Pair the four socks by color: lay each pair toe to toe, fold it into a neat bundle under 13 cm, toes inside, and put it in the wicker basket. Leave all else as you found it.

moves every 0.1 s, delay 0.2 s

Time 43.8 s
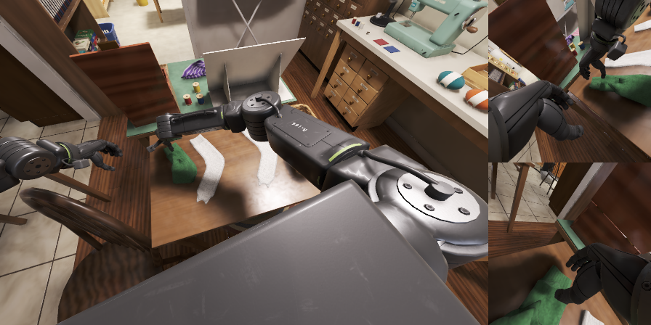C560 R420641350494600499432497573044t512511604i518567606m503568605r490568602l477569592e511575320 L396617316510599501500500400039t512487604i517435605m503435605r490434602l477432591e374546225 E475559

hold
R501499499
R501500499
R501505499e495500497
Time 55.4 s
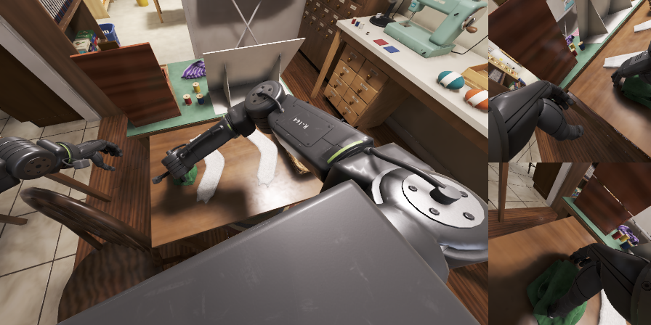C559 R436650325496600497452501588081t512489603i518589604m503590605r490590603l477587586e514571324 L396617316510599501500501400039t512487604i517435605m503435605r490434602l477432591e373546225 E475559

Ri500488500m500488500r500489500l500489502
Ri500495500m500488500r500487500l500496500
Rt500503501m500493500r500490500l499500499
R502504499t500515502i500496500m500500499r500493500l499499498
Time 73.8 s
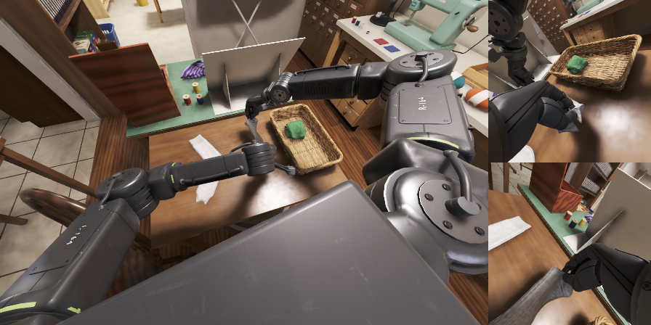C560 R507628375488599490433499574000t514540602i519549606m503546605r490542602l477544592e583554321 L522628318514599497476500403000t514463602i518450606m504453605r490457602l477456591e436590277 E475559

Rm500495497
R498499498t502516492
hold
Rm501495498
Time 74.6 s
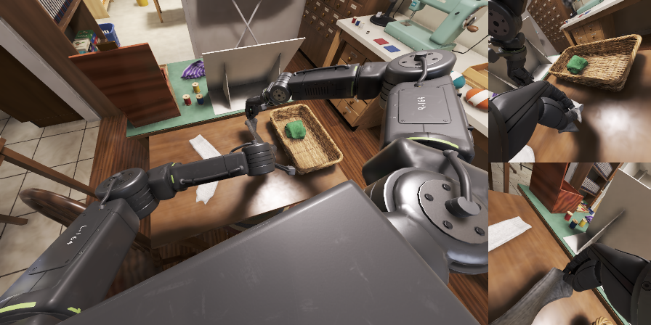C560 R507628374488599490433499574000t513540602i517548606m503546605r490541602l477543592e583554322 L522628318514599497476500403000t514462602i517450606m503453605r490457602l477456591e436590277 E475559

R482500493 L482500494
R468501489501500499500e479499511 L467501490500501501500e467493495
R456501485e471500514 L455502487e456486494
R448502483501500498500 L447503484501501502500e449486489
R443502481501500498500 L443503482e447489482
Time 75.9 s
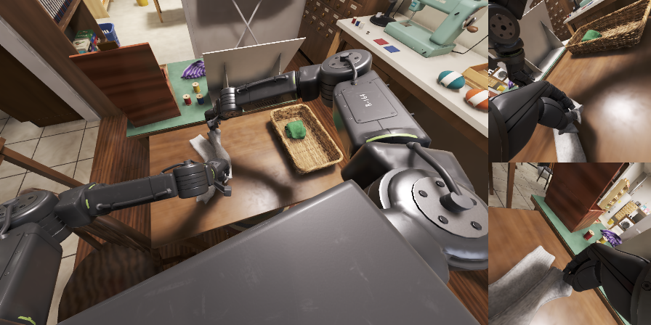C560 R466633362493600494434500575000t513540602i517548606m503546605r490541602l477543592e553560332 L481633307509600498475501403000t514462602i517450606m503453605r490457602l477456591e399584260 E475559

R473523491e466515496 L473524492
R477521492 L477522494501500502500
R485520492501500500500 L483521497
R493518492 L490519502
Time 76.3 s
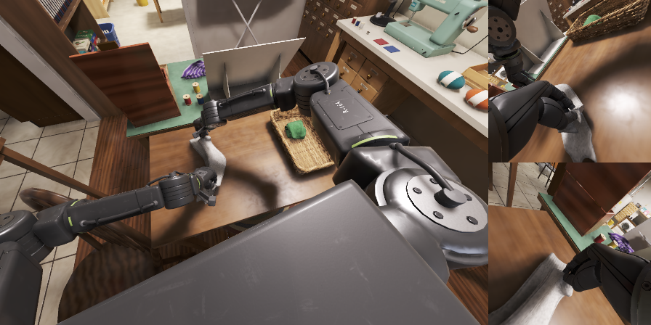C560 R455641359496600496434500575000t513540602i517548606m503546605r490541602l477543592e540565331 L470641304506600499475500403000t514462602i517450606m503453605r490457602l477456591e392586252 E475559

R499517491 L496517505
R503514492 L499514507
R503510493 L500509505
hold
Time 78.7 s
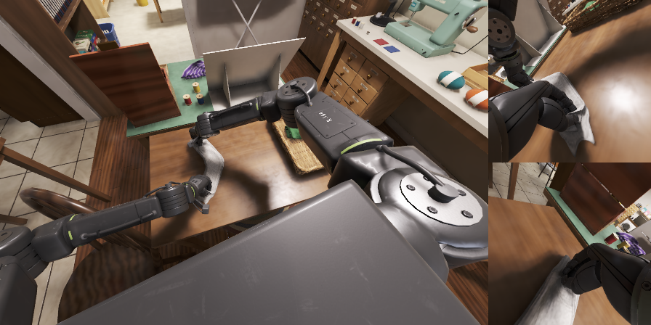C560 R449650359496600497434500575005t513532603i517550605m503550605r490548602l477551592e533572329 L464651302505600500475501403007t513470604i518450605m503449605r490450602l477448592e391589246 E475559

Rt500486500i500510500m500510500r500509500l500511500 Lt500508500i500492500m500491500r500491500l500491500
Rt500487500r500508500 Lm500490499l500491500
Rt500490500r500505500l500505500
Rt500498500
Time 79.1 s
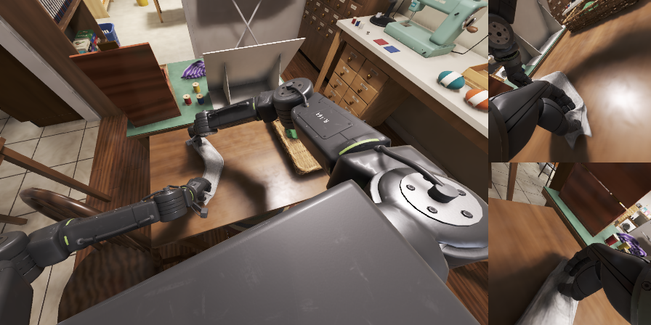C560 R448651360496600497434500575026t513519604i518557605m503557605r490558602l477559592e531572328 L464651300505600500475501403024t512479605i518443605m503442605r490442602l477441592e390589244 E475559

Rt500504500 Lm500500501
Lm500502501
Rt500504500
hold
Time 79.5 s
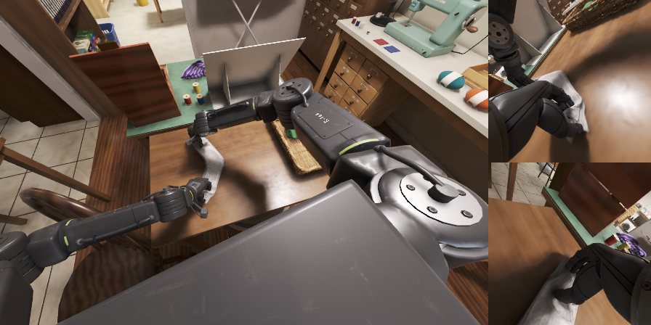C560 R447650360496600497434500575038t513512604i518562605m503562605r490563602l477564592e531572328 L464651300505600499475501403034t512484605i518438605m503436605r490438602l477436592e390589244 E475559

R501498499 L501499499t500501500i500498500m500499500r500498500l500498500
R501492499t500501500r500498500l500499500e499493502 L500497498503500499500t500505500i500495500m500495500r500495500l500495500
R501483499t500507499i500497500m500498500r500495500l500495500 L500495498506500499500m500494500
R503473499t500512498i500495499m500497499 L500498498
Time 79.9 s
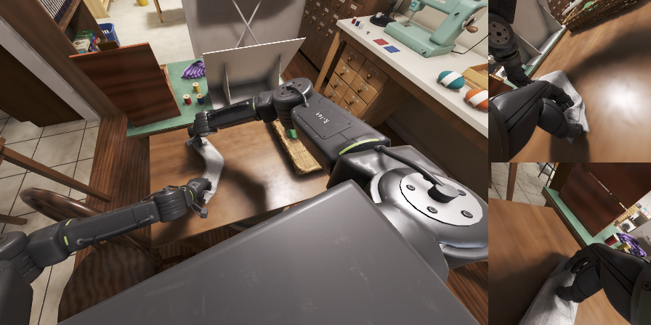C560 R447650360496600497434500575034t513516604i518562605m503562605r490563602l477564592e531572328 L464651300505600500475501403035t512484605i518437605m503437606r490437602l477435592e390589244 E475559

R508466499t501513497i500494499m500496499 L501501498503500499500m500499500
R520467501t500505499i500498500m500499500r500500501l500501500 L501506499
R533473503499500500500t500494502i500503501m500502501r500504500l500504500 L501507499t500499500i500501500m500502500l500501500
R544479504499500501500t499484503i500510501m500508501r500509500l500509500e544482505 L501505500r500501500
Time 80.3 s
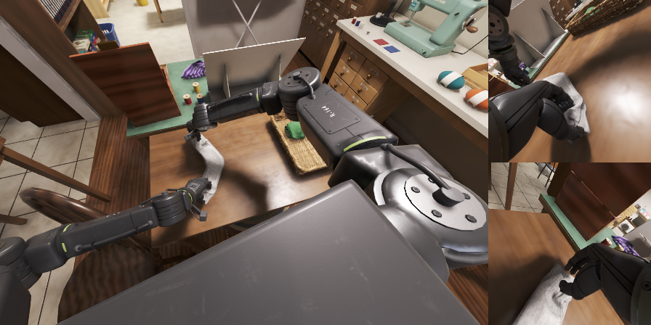C560 R449642360496600497434499575018t514527602i518557604m503559604r490558602l477559592e533567330 L464650300506600505475506403043t512489605i518433605m503432606r490433602l477431592e389590241 E475559

R551484505t499485502r500509500l500508500e549485502 L501502500t500497500i500503500m500503500r500503500l500502500
R554487504499500501500i500506500r500506500l500506500e551486499 L501502501t501495500i500502500m500501500r500506500l500506500
R554489505m500502500e550487496 L501502502t501488498i500505499m500503499
R554489505498500501500e549487493 L501502503t502481496i500509498m500505499r500504500l500504500
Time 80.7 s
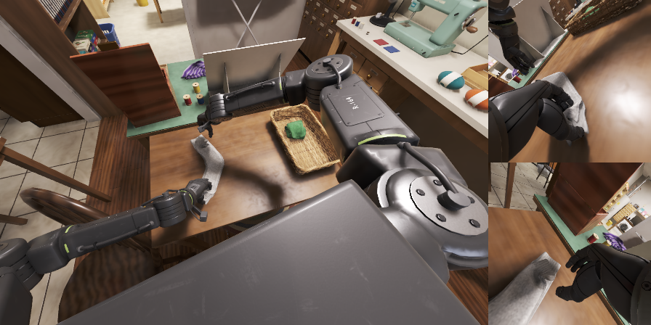C560 R461635362495600497434499575038t513515605i518565605m503565605r490566602l477567592e547562332 L464652300507600505475506403042t512489605i518434605m503433605r490434602l477432592e389591241 E475559

R554489505e549486490 L501502503t502481496i500509498m500506499r500503500l500503500
R554488504 L501501503t502481494i499512498m500508499r500504500l500504500
R553488504499500501500 L501501502t501486495i499510498m500507499r500505500l500505500
R551488504 L501500502t500490497i500508499m500506500r500505500l500505500
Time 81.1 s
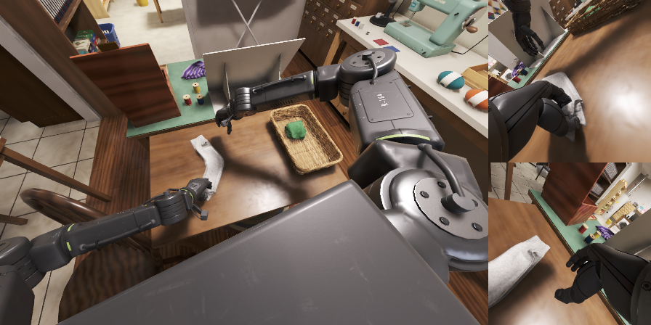C560 R479632364493600495434499575043t512511605i518567605m503567605r490568602l477570592e564557330 L464652301507600505475506403020t514472602i518442604m503438604r490440602l477438592e390591242 E475559

R548489504 L501500503i500506499m500505500r500505500l500505500
R539491503499500500500 L500500503t500494499i500507499m500505500r500504500l500504500
R529493502 L500500503t501493498i500508498m501505500r500504500l500504500
R516496501499500500500 L500501503t501492497i500509497r500504500l500504500
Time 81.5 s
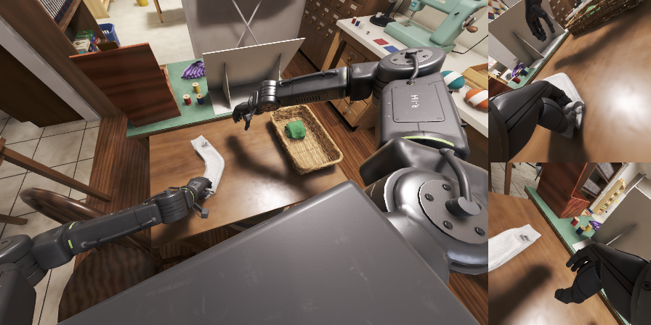C560 R498627365492600495434499575043t512511605i518567605m503567605r490568602l477570592e580554324 L464652302507600505475506403002t514462599i517449604m503446603r490447602l476445592e390591243 E475559

R507498500 L500501503t501491496i500510497m500504499
L501501503t500490496m500504499r500503500l501503500
L501501503i499511497
L501501503m500504499l500502500
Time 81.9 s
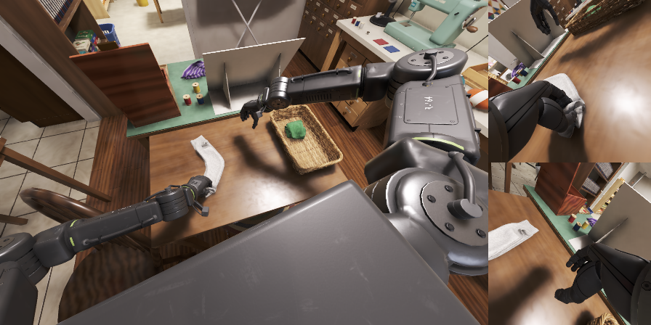C560 R504626366492599494434500575043t512511605i518567605m503567605r490568602l477570592e585553321 L464652303507600505475506403000t515462600i518449604m503449604r490451602l476449592e390591244 E475559

L501501502t501489495i499511496m500504499r500501500
Lt501488495i499511496m500505499l500501500
L500501501i499512496r500501500l500501500
hold
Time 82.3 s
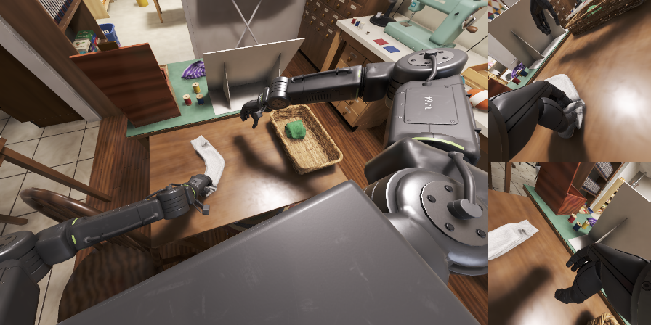C560 R504626366492599494434500575043t512511605i518567605m503567605r490568602l477570592e585553321 L465652304507600505475506403000t514463601i518450605m503450604r490453602l477451592e391591244 E475559

Lt501487495r500501500l500501500
Li500513495m500505498l500501500
Lt501486494r500501501l500502500
hold
Lr500501500
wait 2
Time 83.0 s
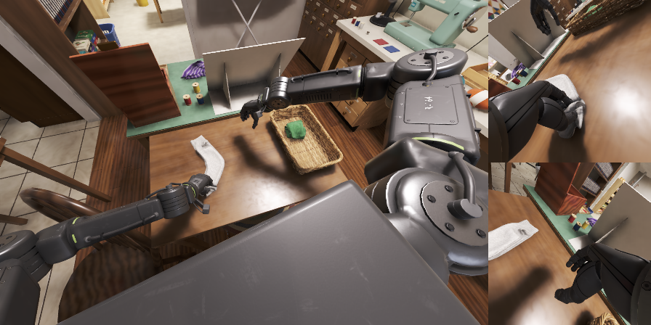C560 R504626366492599493434500575043t512511605i518567605m503567605r490568602l477570592e585553321 L465652305507600505475506403000t515462601i518449605m503451604r490455602l477454592e391591245 E475559

L500500500
L500495503498498500500
L500488508496495499500
L499479515494491499500
L499472522492488498500
L499470529490487498500i498514495
L499473534490486497500e512483531
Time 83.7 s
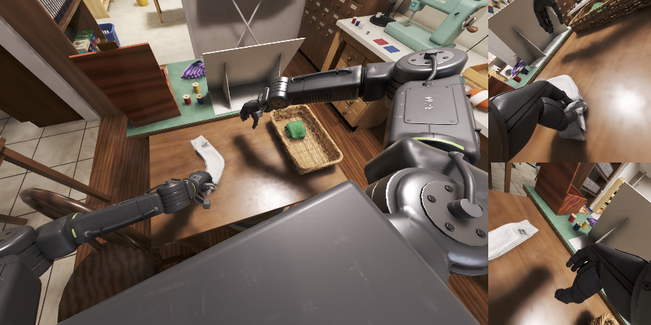C560 R504626366492599493434500575043t512511605i518567605m503567605r490568602l477570592e585553321 L465649307507600501480503402000t515462602i519449605m503451604r490455602l477454592e392590247 E475559

L499479538490486496500r500501500e516485531
L499487541490485496500t501485493m501506498e519489530
L499496543490485496500e523493529
L499504542490485496500l500501500e527499527
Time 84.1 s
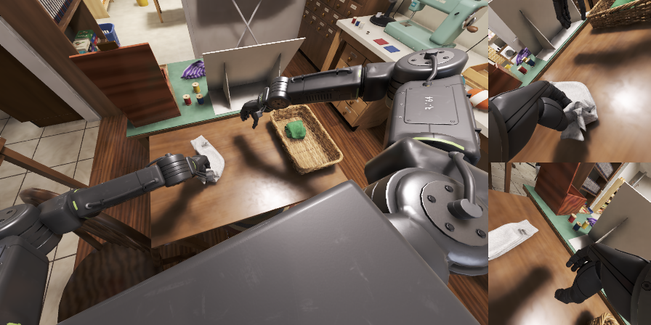C560 R504626366492599493434500575043t512511605i518567605m503567605r490568602l477570592e585553320 L464640318511599491496491400000t514463602i517450606m503451604r490456602l477454592e395585257 E475559

L499511536491486497500i500515495e528502524
L499517529491487498500
L499518521493489499500r500501500
L498516514495491499500t501483492
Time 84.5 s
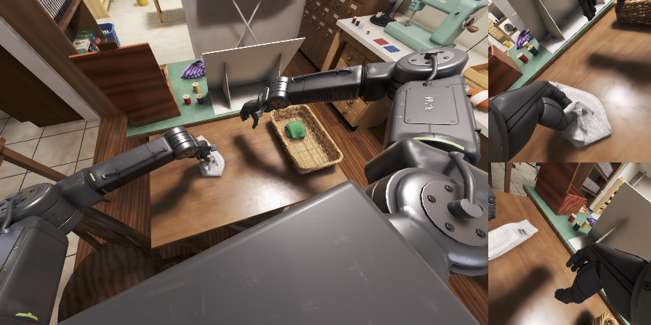C560 R504626366492599493434500575044t512511605i518567605m503567605r490568602l477570592e585553320 L464640332518597481512479403000t514463602i517450606m503452605r490456602l476455592e404583266 E475559

L498510507497494499500m500507498l500501500
L499505503
Li499515494r500501500
L500500499
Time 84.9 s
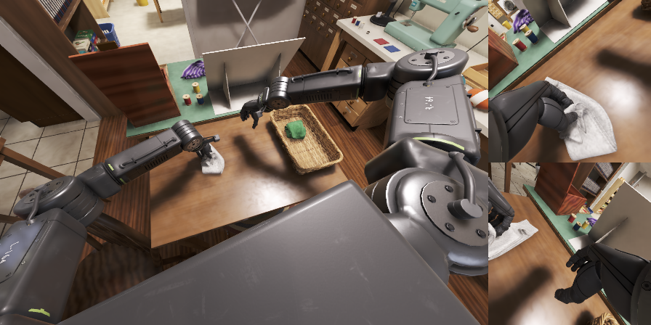C560 R504626366492599493434500575043t512511605i518567605m503567605r490568602l477570592e585553320 L464645338522594476522471407000t514463602i518450606m503452605r490457602l476455592e410585269 E475559

Li498515494
hold
hold
R499499498 L499499498
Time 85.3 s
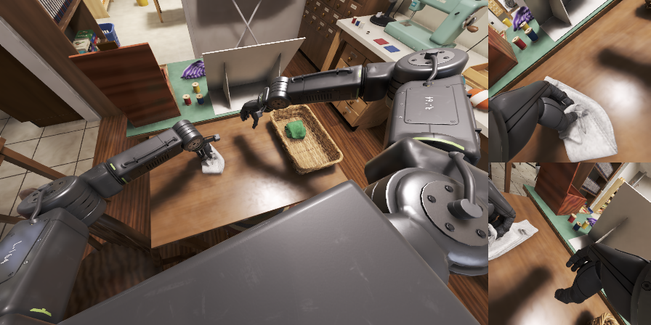C560 R504626366492599493434500575043t512511605i518567605m503567605r490568602l477570592e585553320 L464646338522594476523470407000t513463602i519451606m502452605r490458602l476456592e411585270 E475559

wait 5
L499499499
hold
hold
hold
L499499499503500501500t502484493i499514495m501506497
L500498498506501502500t501493497i500509497m501503498r500497500l500497500
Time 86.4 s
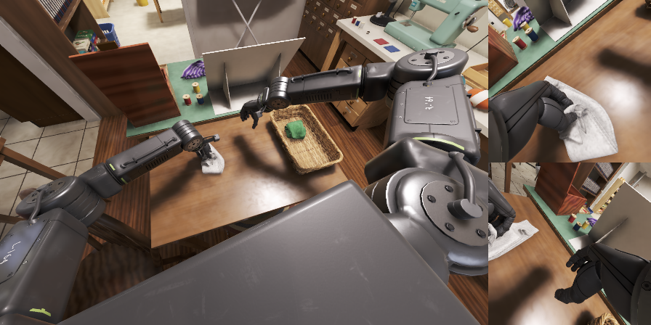C560 R504626366492599493434500575043t512511605i518567605m503567605r490568602l477570592e585553320 L464646338522594476523471407000t513463602i518451606m502452605r490458602l476456592e410585270 E475559

L500498496509501503500t500508501i500497499m501494499r500491500l500491500
L501497492511503504500t500508502i500499499m501498500r500493500l501495500
L502497487515504505500t499514502i499493499m500493500r500493500l500491500
L502497483518505506500t500508501i500496500m500497500r500495500l500495500
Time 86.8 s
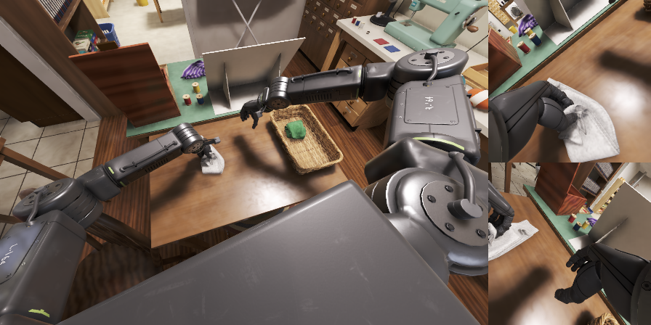C560 R504626366492599493434500575043t512511605i518567605m503567605r490568602l477570592e585553320 L464645338520596482523478405004t513466603i518450605m503450605r490453602l476451592e409585269 E475559

L503500483520506507500t500509500i500492500m500493500r500492500l500493500
L502503487520506506500t500511500i500490500m500489500r500491500l500490500
L500505496517505505500t500515500i500485500m500486500r500488500l500484500e495509489
R499499499 L498506505514504504500m500488500r500489500l500488500
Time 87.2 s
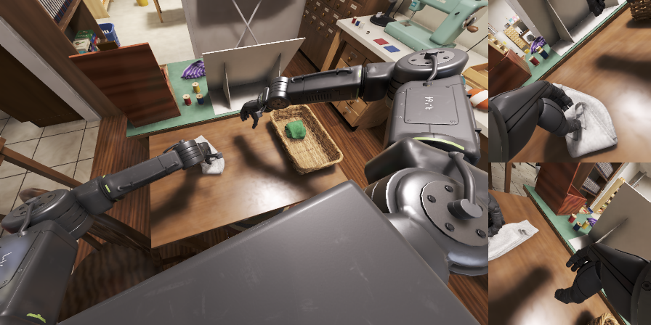C560 R504626366492599493434500575043t512511605i518567605m503567605r490568602l477570592e585553320 L465645334512599502518499402022t513478604i518443605m503444605r490444602l477443592e405588264 E475559

L495504514r500490500l501494500
L493501520504501501500t500503500l501496500
L491497525
L490496527
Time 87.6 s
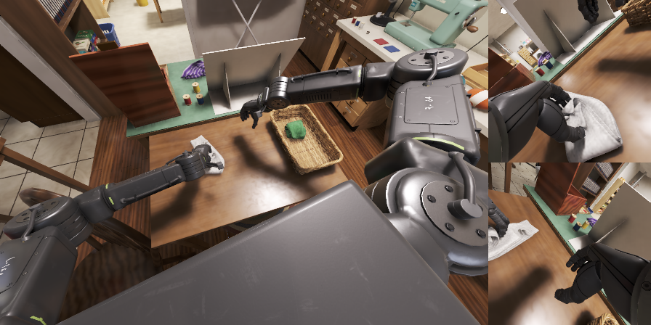C560 R504626366492599493434500575043t512511605i518567605m503567605r490568602l477570592e585553320 L464647336508598515514514402048t513491604i518430605m503430605r490432602l477430592e404591261 E475559

L488496527500499500500r500499500l500499499
R498499498 L487497528499498499500l499499499e509490514
R492500498 L487497528498498498500l499500500
R483501497 L487497528497497498500l500501500
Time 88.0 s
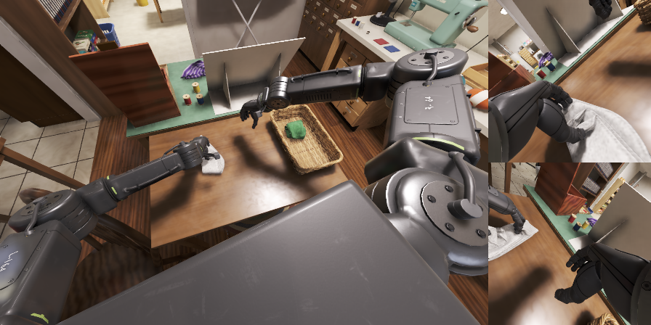C560 R504626366492599493434500575043t512511605i518567605m503567605r490568602l477570592e585553320 L460646346508598516514515402050t512492604i518430605m503430605r490429602l477427592e406589264 E475559

R470502497501500499500e475499514 L488490522495497497500
R458503496 L487480515493498495500
R450504495 L487469502492500494500
R446505494501500499500 L483463490492502494500
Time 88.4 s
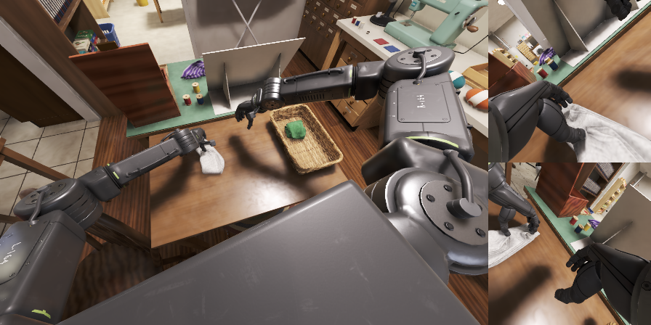C560 R497626365492600494434500575043t512511605i518567605m503567605r490568602l477570592e581553322 L456645355511599511517510402050t512492604i518430605m503430605r490429602l477428592e409586269 E475559

R445505494501500499500 L477463479494504497500e469475488
R445504494 L470468471496506499500e463476479
R445504495502500499500 L464473465498507501500
R445504495 L461476463499508502500
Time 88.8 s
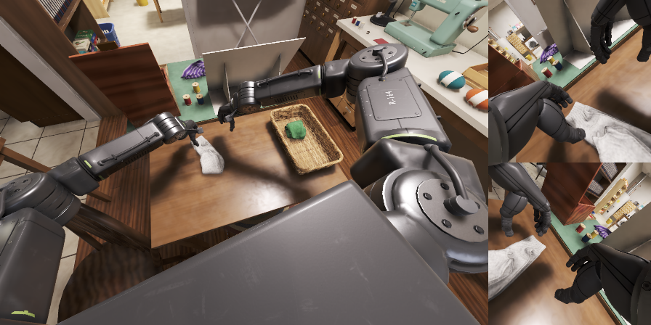C560 R480628364494600494434500575044t512511605i518567605m503567605r490568602l477570592e567555329 L451633352516599503515500401050t513492604i518430605m503430605r490429602l477428592e403578268 E475559

R445505494e444507505 L460477462500508503500
R445505495501500499500 L460478463500508503500
R448507495 L461478463500508503500e470481461
R453510496 L463479465500507503500e474479462
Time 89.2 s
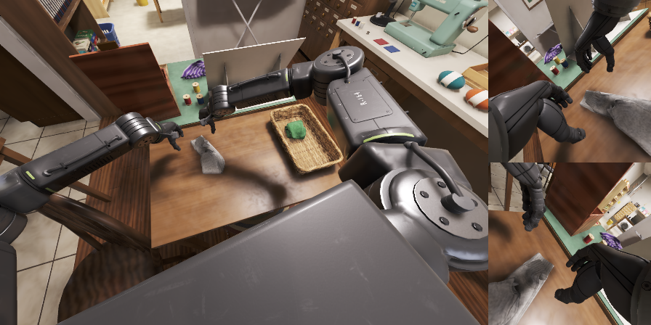C560 R461630363495600495434500575044t512511605i518567605m503567605r490568602l477570592e550557332 L438625340514599501506500400050t513492604i518430605m503430605r490429602l477428592e390571257 E475559

R467514496502500500500 L470482471500506503500e480483467
R483517498 L478488478500505502500e487489476
R495512499 L488492488
hold
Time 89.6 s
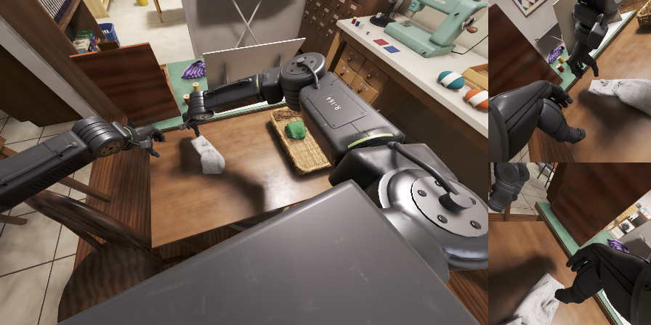C560 R447634362496600496434500575044t512511605i518567605m503567605r490568602l477570592e533560331 L426618330511599501498501400050t512492604i518430605m503430605r490429602l477428592e381565244 E475559

L500499498
R502500500
hold
hold
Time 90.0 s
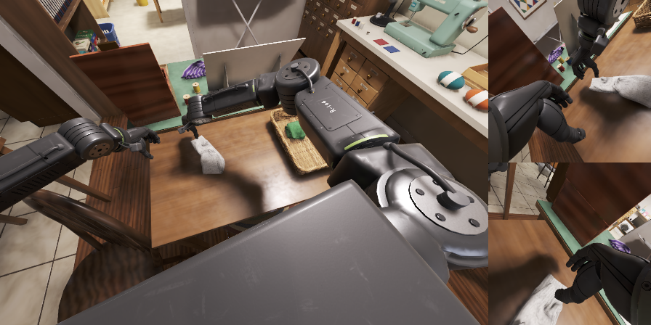C560 R446637362496600497434500575044t512511605i518567605m503567605r490568602l477570592e531563330 L423617328511599501496501400050t513492604i518430605m503430605r490429602l477428592e378564240 E475559

hold
L502499499
R502499500
hold
L502499500
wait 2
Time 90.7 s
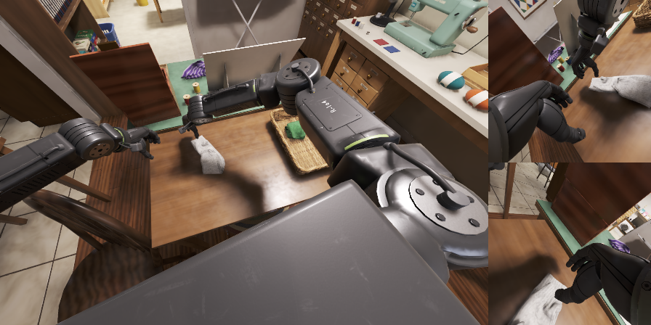C560 R446637362496600497434500575044t512511605i518567605m503567605r490568602l477570592e531563330 L424617328510599501496501400050t513492604i518430605m503430605r490429602l477428592e379564240 E475559

hold
R503507499
R504514499
R506524499
R506529499
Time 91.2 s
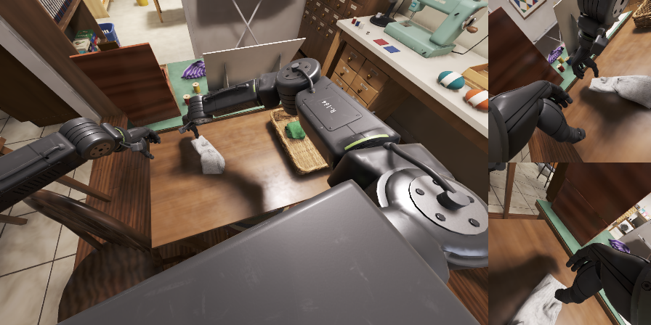C560 R446637362496600497434500575044t512511605i518567605m503567605r490568602l477570592e531563330 L424617328511599501496501400050t513492604i518430605m503430605r490429602l477428592e379564241 E475559

R504529499
R503525499
R501518498
R501512498t500501500i500499500m500499500r500499500l500499500
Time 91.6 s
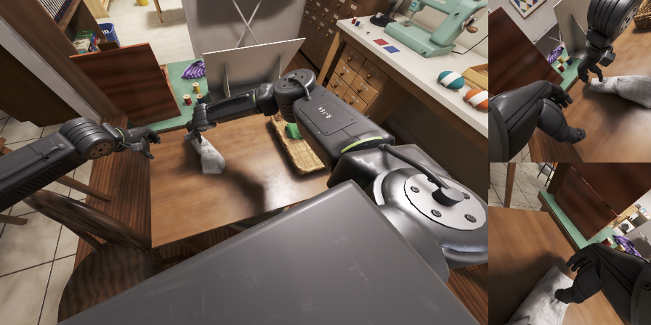C560 R448646362496600497434500575044t512511605i518567605m503567605r490568602l477570592e531569329 L424617328510599501496501400050t513492604i518430605m503430605r490429602l477428592e379564240 E475559

R501507499
R502503499t500503500i500497500m500497500r500497500
R502502498t501505500i500498500m500499500r500494500l500494500
R503502497t501511499i500495500m500498500
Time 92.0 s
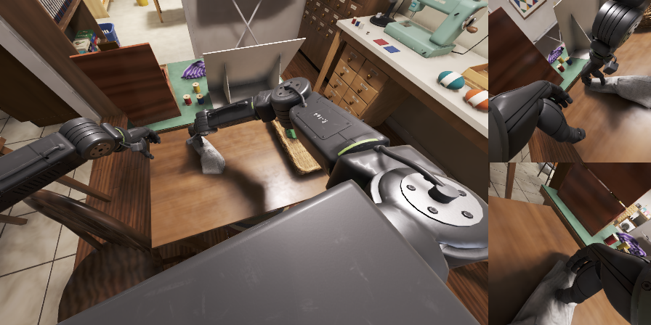C560 R448651362496600497434500575043t512511605i518567605m503567605r490567602l477569592e530572328 L424617328510599501496501400050t513492604i518430605m503430605r490429602l477428592e379564241 E475559

R503502497t501504500i500497500m500497500r500497500l500498500
R504502497t501506500i500497500r500496500l500496500
R503502497t500501500r500498500l500499500
R504502496t500504500i500495500m500495500r500496500l500497499
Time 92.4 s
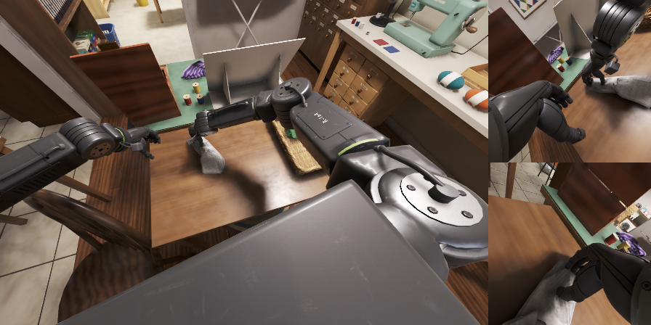C560 R448651362496600497434500575034t512516604i518562605m503564605r490562602l477564592e530572328 L424617328511599501496501400050t513492604i518430605m503430605r490429602l477428592e379564241 E475559

R504502496t500504500m500495500l500497500
R504502496i500495500m500495500r500495500l500495500
R504502496t500503500i500496500m500495500l500495500
Rt500503500i500495500m500495500r500495500l500495500
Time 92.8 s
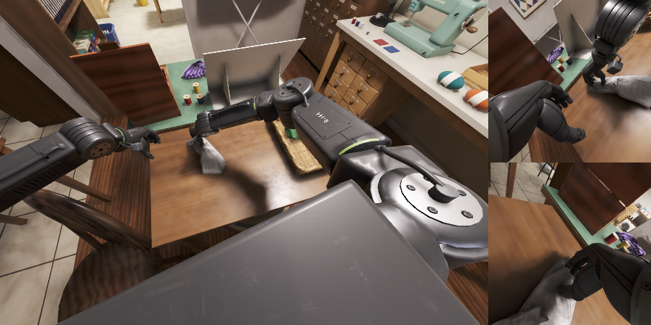C560 R449651361496600497434500575026t512520604i518558605m503559605r490558602l476561592e531572329 L424617328511599501496501400050t513492604i518430605m503430605r490429602l477428592e379564241 E475559

R504502496i500495500m500495500l500496500
R504502496t500502501i500495500m500494500r500495500l501495500
R504502496t500502501i500496500
R504502496t500502501i500495500m500495500r500495500l500496500
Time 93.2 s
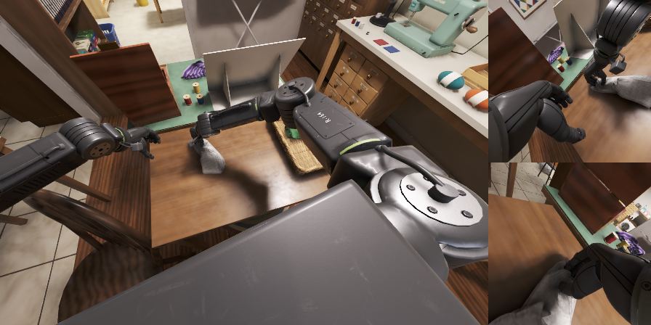C560 R450651360496600497434500575016t512525604i518553605m503553605r490553602l476555592e532572329 L424617328511599501496501400050t513492604i518430605m503430605r490429602l477428592e379564241 E475559

Rt500503501l500497500
R503502497t500503501i500495500m500495500r500495500l500495500
R503502497t500503500i500494499m500494499r500494500l500494500
Rt500505500i500493499m500493499r500494500l500494500
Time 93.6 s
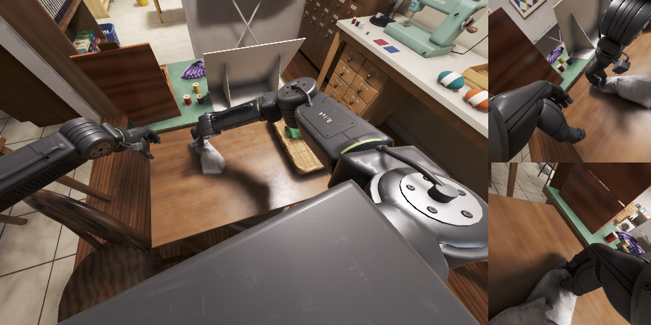C560 R451651359496600497434499575005t512530604i518548606m503548606r490548603l477550592e534572329 L424617328510599501496501400050t513492604i518430605m503430605r490429602l477428592e379564241 E475559

Rt500506500i500493499m501492499r500494499l500494500
Rt500502499i500494498m501496498r500495499l500495500
R503503498t501513495i499490496m501493496
Rt502524491i498486495m501489495
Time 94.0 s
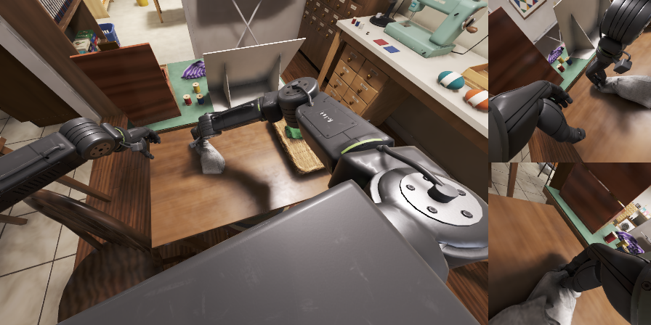C560 R451651359496600497434499575002t512531606i518546607m503546607r489541603l476543592e534572329 L424617328511599501496501400050t513492604i518430605m503430605r490429602l477428592e379564241 E475559

Rt503530487i498484493m501488495
R502502498
R504496495500503501500e504497501
R506488491500506503500e510495503
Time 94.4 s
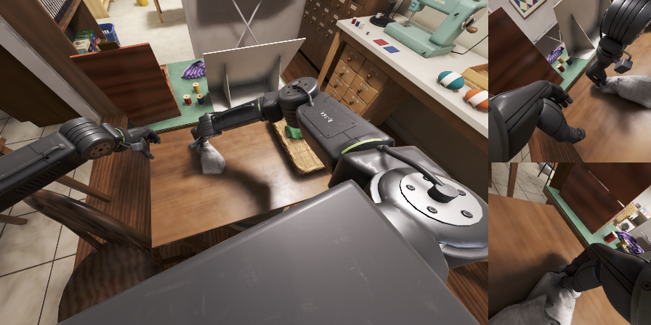C560 R451651359496600497434499575001t512531606i517544606m504545608r489539602l476540592e534572329 L424617328511599501496501400050t513492604i518430605m503430605r490429602l477428592e379564241 E475559

R510477484501510505500
R513469477502513507500
R517468470503515508500
R519471465504516508500
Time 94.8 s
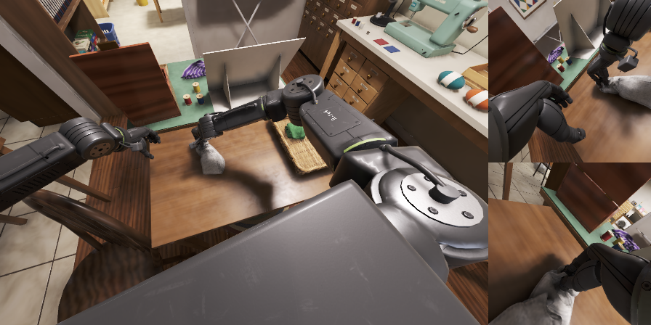C560 R452649357494600497437498578001t513531606i517544606m505545608r489538602l476539592e538571330 L424617328511599500496501400050t513492604i518430605m503430605r490429602l477428592e379564240 E475559

R521479461504517508500e521507498
R522488459505517507500e514512496
R521499460506518506500e505519494
R517509461506518505500e492519494
